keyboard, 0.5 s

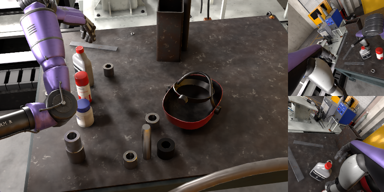R -364 1000 1418, 1 100 2, 74 -2 67, 113, tips 27 12 218, 37 152 219, 7 152 219, -21 152 213, -48 156 191. L -738 730 1394, 0 100 0, -61 0 -79, 168, tips 26 19 216, 37 -182 218, 7 -183 219, -22 -184 213, -49 -181 180. Camera 1292, -1 69 72, 100 2 0

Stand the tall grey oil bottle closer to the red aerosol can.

R> a12 r29 s27
